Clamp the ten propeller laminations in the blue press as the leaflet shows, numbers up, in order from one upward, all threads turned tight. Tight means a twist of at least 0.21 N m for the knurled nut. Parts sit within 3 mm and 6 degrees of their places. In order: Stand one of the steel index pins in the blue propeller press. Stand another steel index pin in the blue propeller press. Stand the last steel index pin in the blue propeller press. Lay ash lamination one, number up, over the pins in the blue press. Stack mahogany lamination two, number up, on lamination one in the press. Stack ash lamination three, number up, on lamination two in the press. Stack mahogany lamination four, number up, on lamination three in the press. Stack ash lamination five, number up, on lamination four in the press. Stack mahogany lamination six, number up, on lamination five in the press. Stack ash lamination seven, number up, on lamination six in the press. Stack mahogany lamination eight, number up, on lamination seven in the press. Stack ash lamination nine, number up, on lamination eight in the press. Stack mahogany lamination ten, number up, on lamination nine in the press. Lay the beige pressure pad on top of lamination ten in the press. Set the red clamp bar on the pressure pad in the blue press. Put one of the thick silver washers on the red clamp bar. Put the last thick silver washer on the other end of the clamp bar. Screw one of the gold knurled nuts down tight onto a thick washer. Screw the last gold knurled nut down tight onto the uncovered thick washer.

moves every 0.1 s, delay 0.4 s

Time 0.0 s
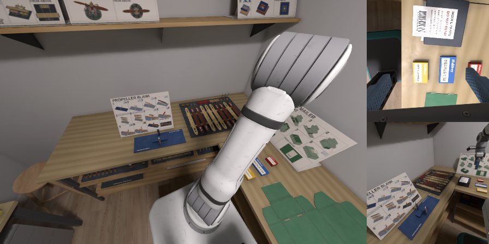C545 R602632357500600500592500540110e548519303

hold
B500500496
B501500487
B503500473
R501500500 B505500455
B507500438
B507500423
R501500499 B508499410
B509499398
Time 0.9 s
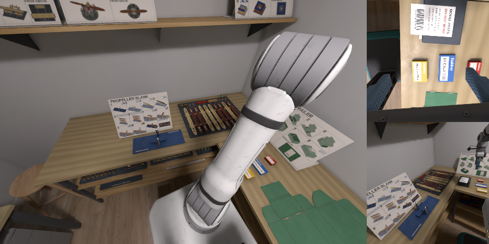C545 R602631357500600500592500540110e548520303

B511499390
R500500500500501500500 B511499384
R500500499 B510499382
B510498384
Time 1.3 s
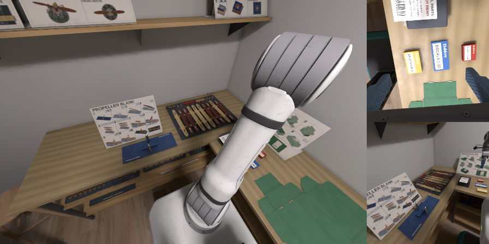C545 R603631357500600500592500540110e549520303

B510497391
B507500402
B505499415
R500499500 B505496431
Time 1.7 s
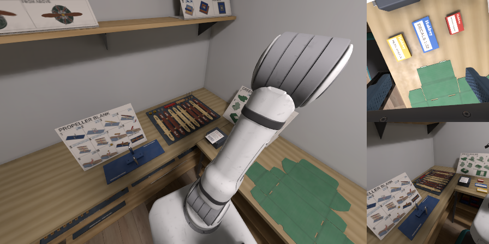C545 R603632357500600500592500539110e548520303

B502498448
R498499499500499500500 B500498465
B504497486
R499501503 B511497506
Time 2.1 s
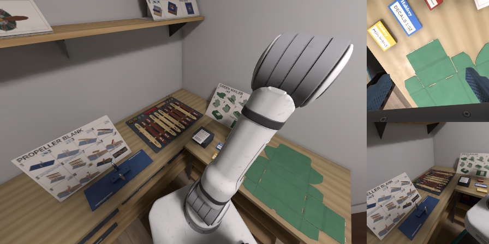C545 R603632357500600500592500539110e548520302

B522498527
R497499502 B532499550
B541501576
R499501502 B547502594
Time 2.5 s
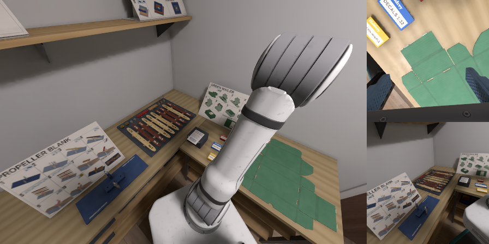C545 R602632357500600500592500540110e548520304

R498500500 B552503606
B554503612
B552503612
R501500500500499500500 B545503608
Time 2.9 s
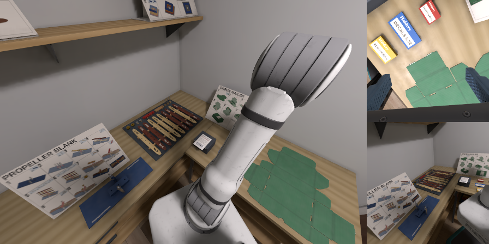C545 R602632358500600500592500540110e548520303

B538505594
B528506574
R501500498 B516507552
R503500497
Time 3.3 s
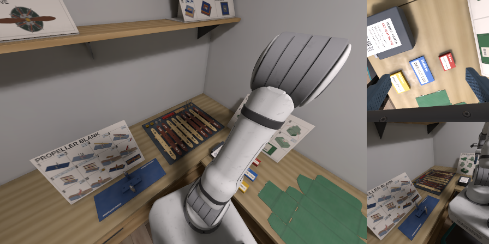C545 R602632358500600500591500540110e548520303

R501499497500501500500
R501499498
hold
hold
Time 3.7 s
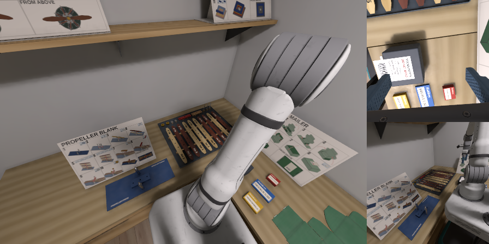C545 R602632357500600500591500541110e548520303

hold
hold
hold
hold
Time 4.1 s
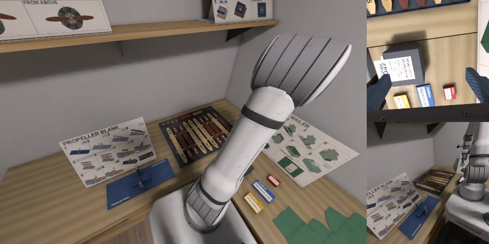C545 R602632357500600500592500540110e549520303

R500501500 B500500500
R500506500e500506500
R500513500e500514500
R500521500e500521500
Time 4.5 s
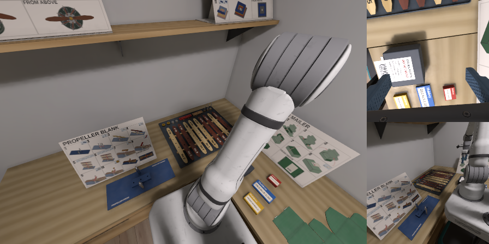C545 R602632357500600500592500540110e549520303

R500526500e501523501
R500528500e502524502
R500525500e501523501
R500523499e500523500
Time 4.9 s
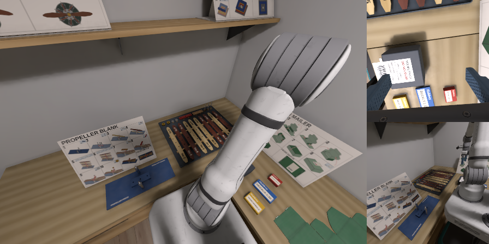C545 R602632357500600500592500540110e549520304

R500523500e500523500
R500523500e500523500
R500522500e500522500
R500520500e499521499
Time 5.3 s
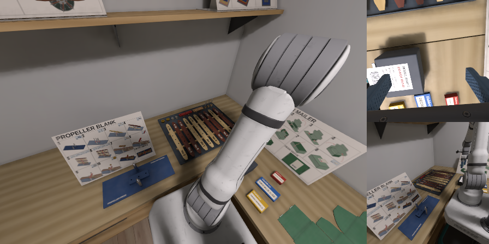C545 R602633357500600500592500540110e549520304

R500517500e498521498
R500512500e497518497
hold
R500500500
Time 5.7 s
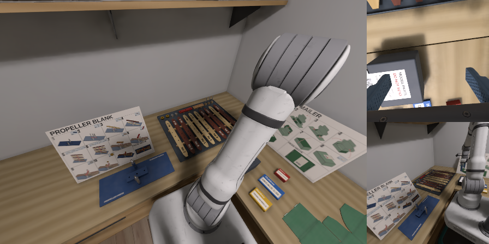C545 R603633357500600500592500540110e549520304

hold
hold
hold
R499492502500500500460
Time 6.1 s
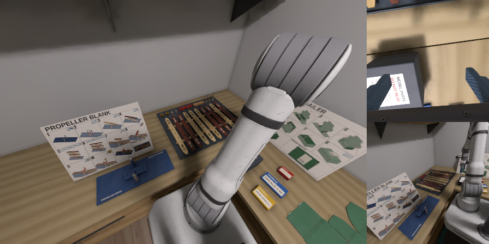C545 R603631357500600500592500540110e548519303

R497485506501501500460
R492480519502502501460
R486483533503504501460
R481490549504505502460
R476497557505507502460
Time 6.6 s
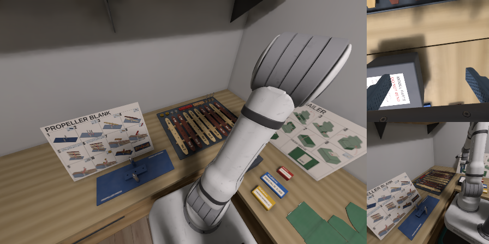C545 R602629358500600500592500540106e547519302

R475502561505507502460
R474503562505507502460
R474502562505507502463
R475501562506507502500
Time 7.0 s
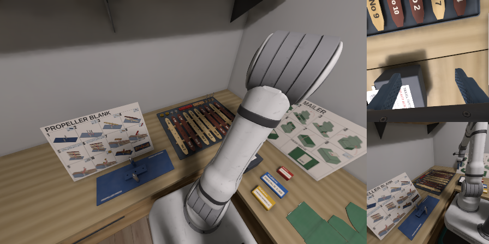C545 R596624373499600504594500535070e547520308

R475500562506507501500
R475500562506507501500
R475501563505507501500
R475503563505508501500
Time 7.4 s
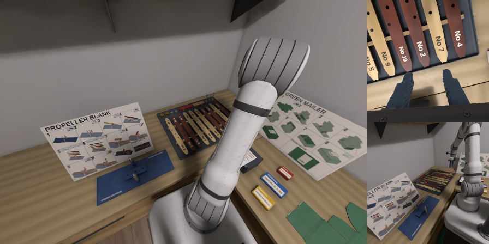C545 R586624397497599511597500525034e547525320

R475504562506508501500
R475504562506507501500
R476502562506507501500
R476502563506507500500
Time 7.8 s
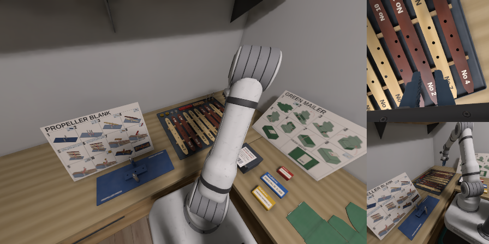C545 R576624422497598518599500515019e545532334

R476502562507507500500
R477504560507507500500
R480510553506506500500
R484518542504505500500
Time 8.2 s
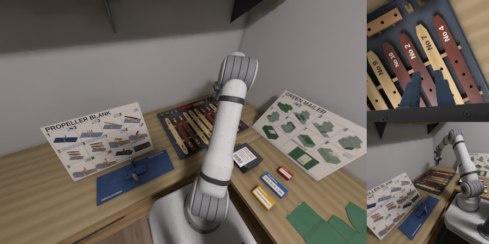C545 R566626447499597525600500505019e543543348

R491522525503503500500
R497520511
R500512503
hold
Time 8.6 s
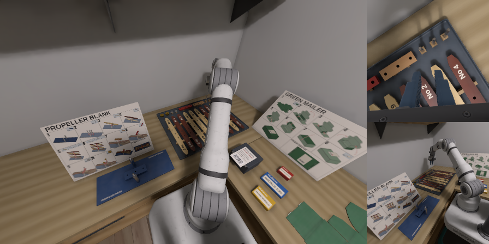C545 R558628469501595532600500496019e539558361

hold
R501499499
hold
R501503500
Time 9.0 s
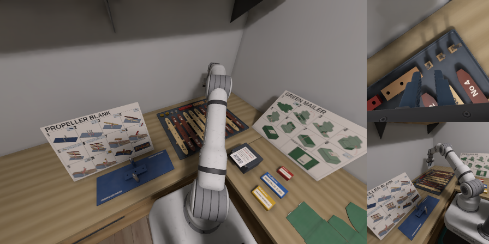C545 R556635474502594534600500495019e539562364

R501509502500501500500
R501514504
R500515505
R500515505
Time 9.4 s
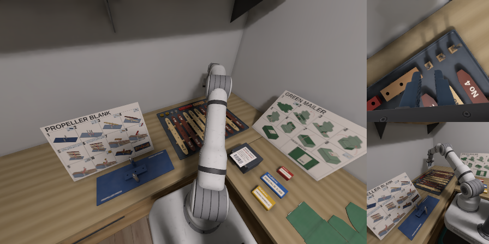C545 R556635474502594534600500495019e539562364

R500514505
R501513505
R500512504
R500509503
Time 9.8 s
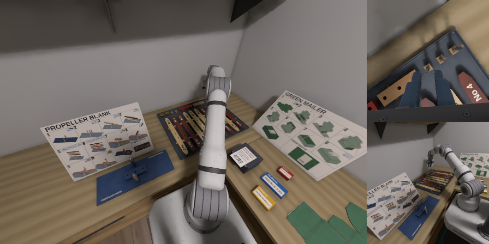C545 R556640475502594534600500494019e539566366

R500505502
R500502501
R500501500
hold
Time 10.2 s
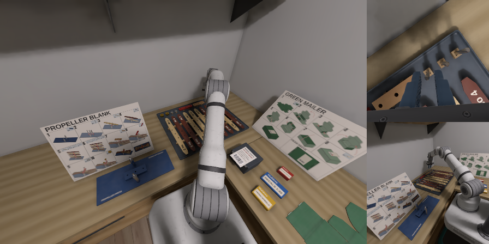C545 R556646477502594534600500494019e540570368

R500500500501500500481
hold
R500500500500500500500
hold
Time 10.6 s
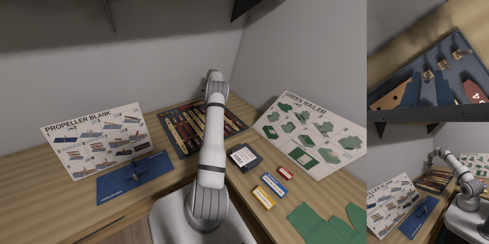C545 R556647478502594534600500494019e540570368

hold
hold
hold
hold
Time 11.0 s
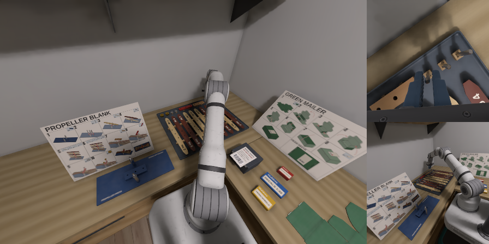C545 R556647478502594534600500494006e540570368

R500491499
R500481499
R498469497
R494466492500501500500
R483467478500504500500
R472473464500507500500
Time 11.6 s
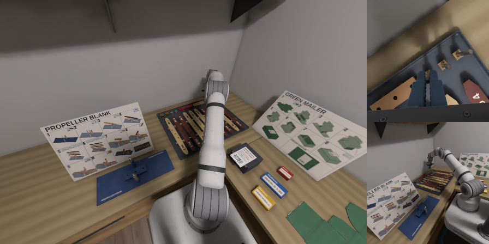C545 R556644478502594534600500494005e539569368

R463479453500508500500
R460485449500509500500
R458490447499509500500
R458492447499509500500
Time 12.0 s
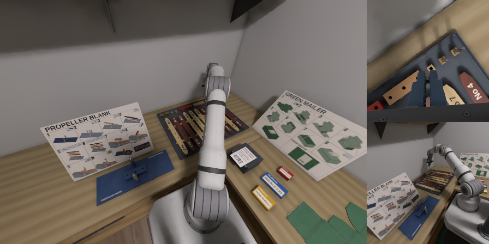C545 R552633472503594534600500490005e535555360

R458492447499509500500
R459493446499510500500
R459492446499510500500
R459492446499510500500
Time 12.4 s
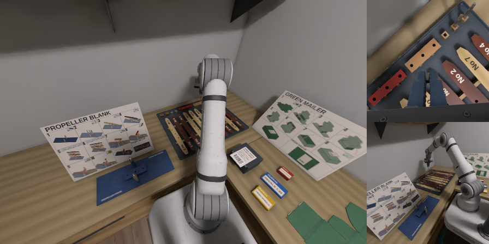C545 R536627452508594534598500478005e526537343

R459492447499509501500
R459492447499509501500
R459491447500510500500
R458491447500510500500
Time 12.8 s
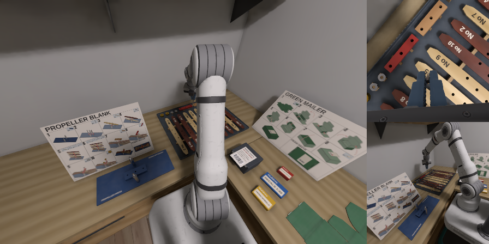C545 R519624431512594533594500465005e519526327

R457491447499509500500
R458491447499509500500
R457490448499509500500
R456491448499509500500
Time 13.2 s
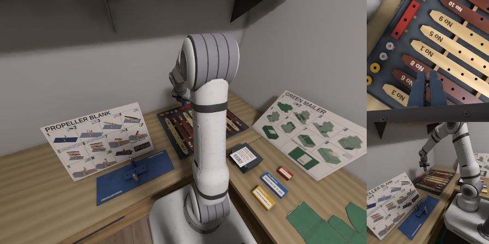C545 R503620409516594531588500453005e515519311

R456491449499509501500
R456492449499509501500
R456491448499509500500
R456492447499509500500
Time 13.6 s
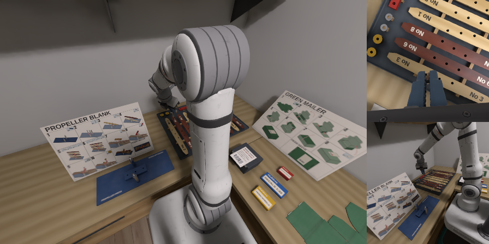C545 R483616386521594528581500441005e513516299

R456493447500509500500
R457494446499510500500
R458495445499510500500
R460496444499511501500
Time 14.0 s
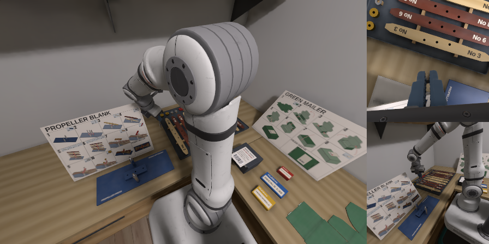C545 R468613368524594526574500433005e511515292

R463499442499512501500
R465505441499512500500
R469516444499512500500
R474527449499511500500
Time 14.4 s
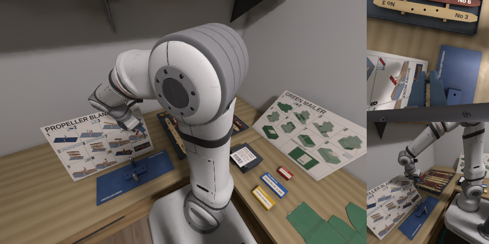C545 R452611346527594523565500424005e507516289

R483540462499509500500
R489548476499506500500
R495543489
R498530496
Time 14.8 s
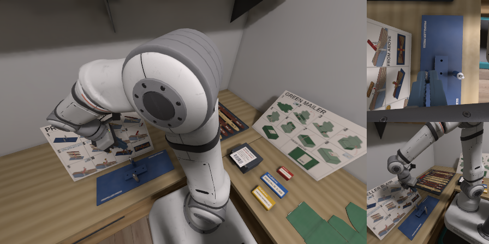C545 R439615323530594519551501414005e499517287

R499515499
hold
hold
hold
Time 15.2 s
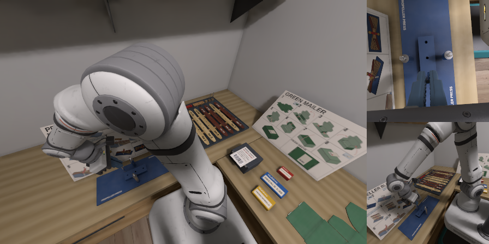C545 R435632315531594516545500411005e489521288

R500501500
R499503500
R499505501
R499506501
R499506501500501501500
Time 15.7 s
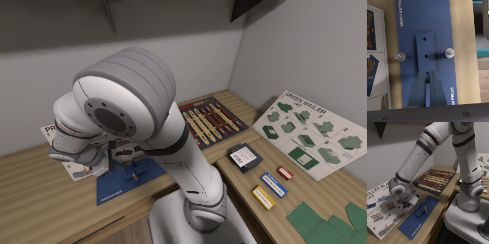C545 R435634314531594516545500411005e488521288

R499506501
R499505501
R499505500
R499506500
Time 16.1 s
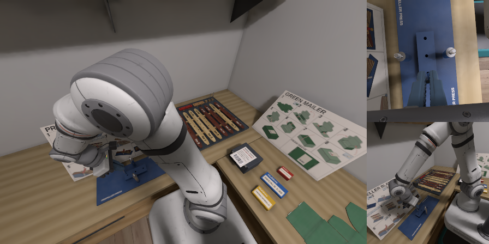C545 R435636315531594515545500411005e486522289

R499506500
R499506501
R500506501
R500506500
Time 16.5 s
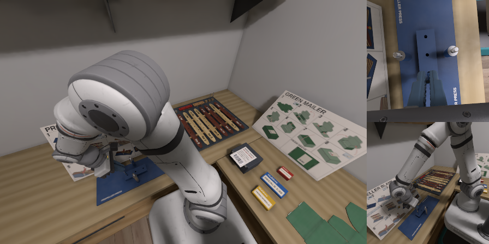C545 R434638315530594515544500410005e485523289

R500506500
R500500500
hold
hold
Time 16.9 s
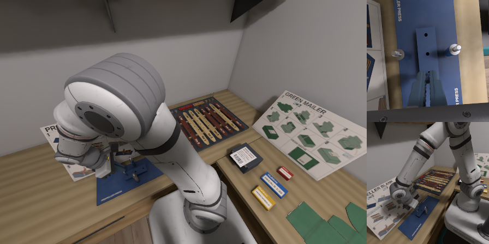C545 R434641315530594515544500410005e483523289

hold
hold
hold
R500496500
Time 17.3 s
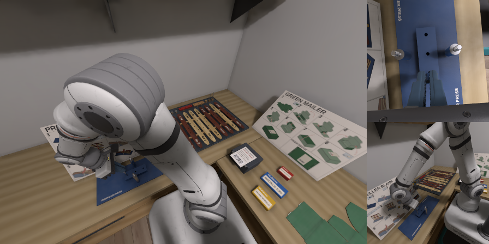C545 R434641315530594515544500410005e483523289

R500493500
hold
hold
hold
hold
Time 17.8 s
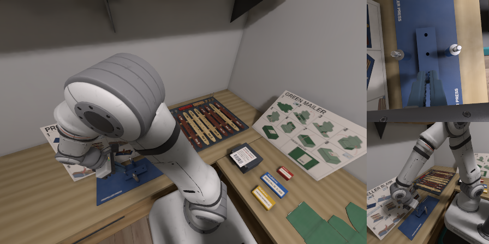C545 R434640315530594515544500410005e484523289

R501502500
R501504500
R501505500
R500505500
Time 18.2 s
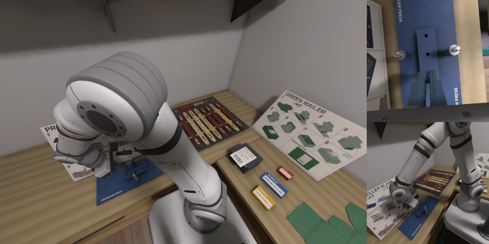C545 R434639315530594515544500410005e484523289

R500506500
R500506500
R500506500
R500506500
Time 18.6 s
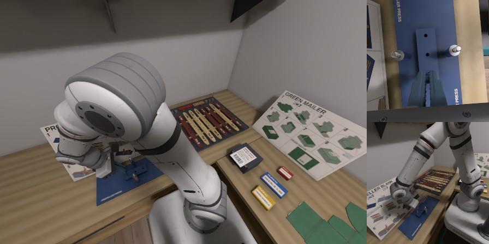C545 R434641315530594515544500410005e483523289

R499506500
R499506500
R500505500
R500505500
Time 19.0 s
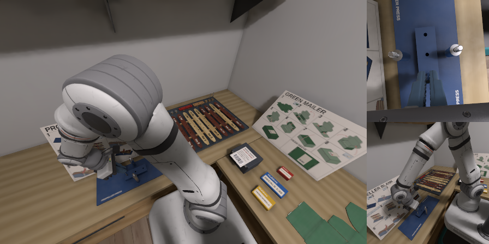C545 R434643315530594515544500410005e482524290

hold
R500500500
hold
hold
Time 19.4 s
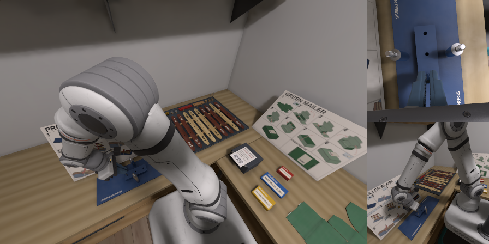C545 R434645315530594515544500410005e480525290

hold
hold
hold
R500500500500500500514
hold
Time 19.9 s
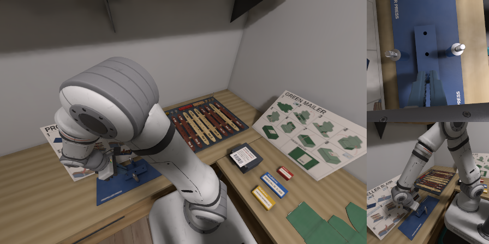C545 R434645315530594515544500410005e481525290

hold
hold
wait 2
R500496500
R500488500
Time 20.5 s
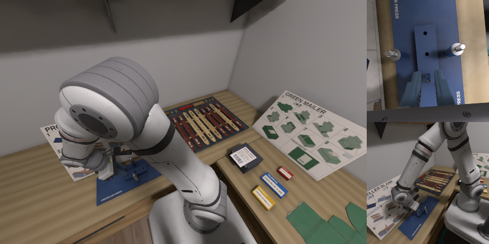C545 R434645315530594515544500410019e481525290

R501479502
R506472508500498500500
R515472519500496500500
R527477534500494500500
R537485546500492500500
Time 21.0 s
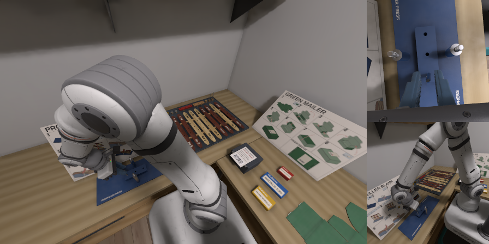C545 R435640316530594515544500410019e483523290

R542492552500491500500
R543497554500490500500
R543499555500490500500
R543500555501489499500
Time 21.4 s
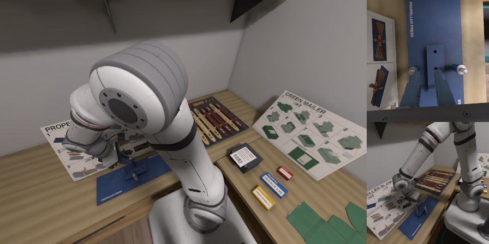C545 R446631330528594518553500415019e495519291

R543499555501490499500
R543499555501490500500
R543498555500490500500
R543498555501489500500
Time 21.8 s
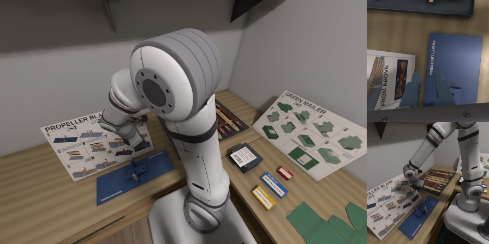C545 R461631349526594521562500422019e504517294

R543498555501489499500
R543498555501490499500
R543497555500490500500
R542498555501490500500
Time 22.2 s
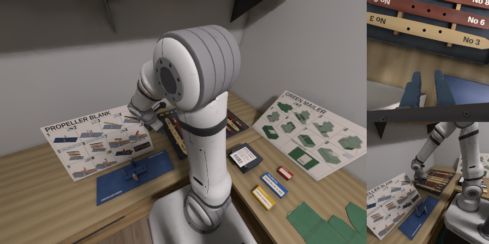C545 R478630371523594524573500431019e510517299

R543498556501490500500
R543499556501490499500
R543500556500490500500
R542500555501490500500
